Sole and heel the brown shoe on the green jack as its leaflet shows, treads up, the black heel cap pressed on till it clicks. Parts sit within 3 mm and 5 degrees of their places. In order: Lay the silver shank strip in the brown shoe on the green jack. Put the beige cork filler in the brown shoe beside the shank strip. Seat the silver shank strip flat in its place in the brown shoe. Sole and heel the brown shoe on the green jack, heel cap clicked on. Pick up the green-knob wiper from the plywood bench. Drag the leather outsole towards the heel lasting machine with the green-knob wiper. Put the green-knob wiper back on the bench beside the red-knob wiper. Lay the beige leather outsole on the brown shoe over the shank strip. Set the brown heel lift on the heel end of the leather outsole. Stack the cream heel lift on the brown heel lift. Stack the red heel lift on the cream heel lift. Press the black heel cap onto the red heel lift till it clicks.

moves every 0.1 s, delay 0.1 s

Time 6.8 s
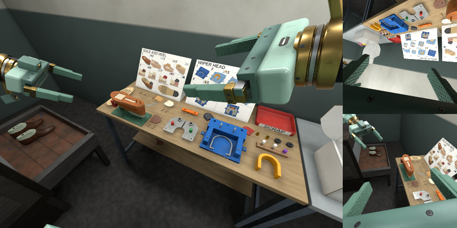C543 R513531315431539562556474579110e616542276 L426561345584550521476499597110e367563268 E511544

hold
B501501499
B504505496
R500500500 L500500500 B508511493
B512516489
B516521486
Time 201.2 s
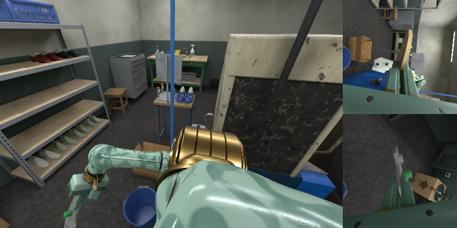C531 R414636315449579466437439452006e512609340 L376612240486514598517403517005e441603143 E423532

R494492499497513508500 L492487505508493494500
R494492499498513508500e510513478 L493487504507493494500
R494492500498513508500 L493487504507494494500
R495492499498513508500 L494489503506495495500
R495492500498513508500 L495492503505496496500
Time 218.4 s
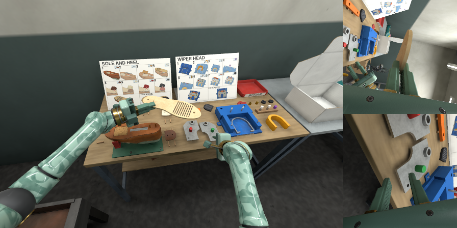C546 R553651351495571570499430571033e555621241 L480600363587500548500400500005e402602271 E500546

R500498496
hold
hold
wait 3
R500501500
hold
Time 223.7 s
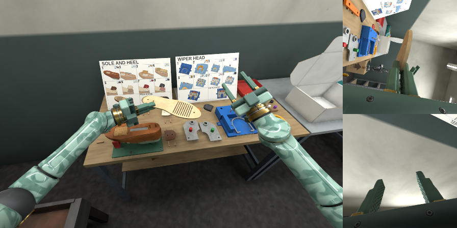C546 R553570365458468585419556482060e606603253 L480599363587500548500400500005e402602271 E500546

R497517505500498482500
R499520507499499481500
R503522509499499481500
R505524511499500482500
R507527514499500482500
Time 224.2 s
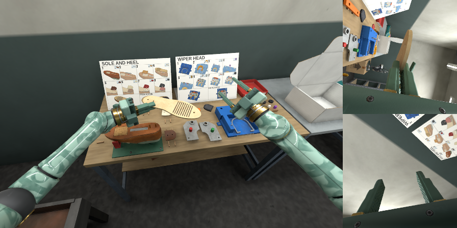C546 R552581369448486584445581480060e613596257 L480599363587500549500400500005e402602271 E500546

R509529516498499482500
R510531517499498482500
R509530517500498482500
R505525515501496482500
R501519511502494483500
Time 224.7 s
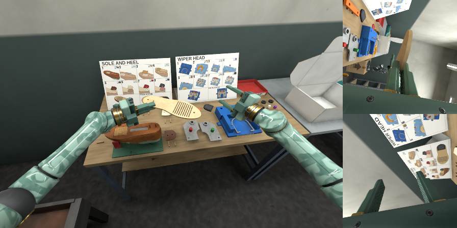C546 R556597378444505583476595478060e610596262 L480599363587500549500400500005e402602271 E500546

R498513506503493484500
R496507502504491484500
R496504499505491485500
R496502496505490485500
R496500494505490486500
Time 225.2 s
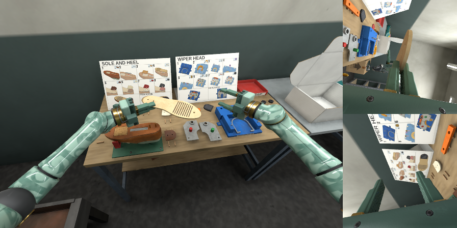C546 R554602380435517574508598485060e609594268 L480599363587500548500400500005e402602271 E500546

R498499493505490486500
R499499492505490486500
R499499492505490486500
R500499491505489485500
R501499490505489485500
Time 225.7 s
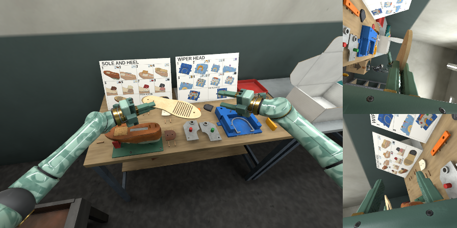C546 R553602376428529563537593499060e612588271 L480599363587500548500400500005e402602271 E500546

R503500489505490486500
R504499488505490486500
R505500488504489486500
R506499488503489486500
R507500488503490485500
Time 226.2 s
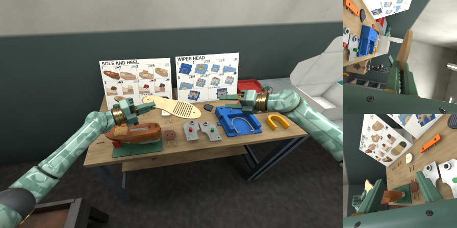C546 R555602370427544552559579517060e617581272 L480599363587500548500400500005e402602271 E500546

R509500487503490485500
R511500486503489485500
R511500486503489485500
R512500486502490485500
R514499486502490485523
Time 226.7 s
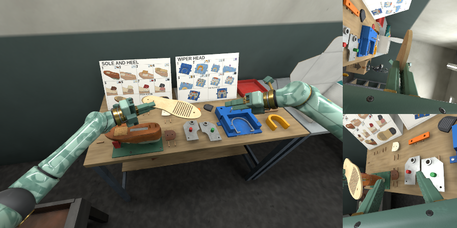C546 R561603363433562542574557535060e622573272 L480599363587500548500400500005e402602271 E500546

R515499485502489485500
R517499484501490485500
R518498484500490485500
R520497484500490485500
R521497483499490484500
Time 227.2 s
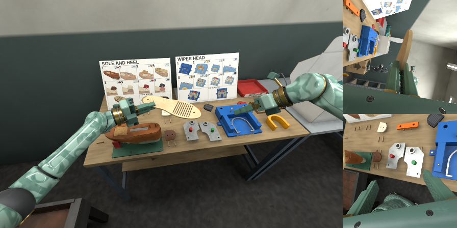C546 R570602355447578532579533551083e626564270 L480599363587500548500400500005e402602271 E500546

R522496482499491484500
R523495482498491484500
R522495482498491485500
R514496489499495491500
R504498496
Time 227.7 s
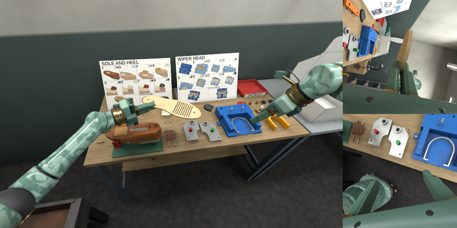C546 R582600346466591524576511564083e630556266 L480599363587500548500400500005e402602271 E500546

hold
R500499500499500500500
hold
hold
hold
B501498506
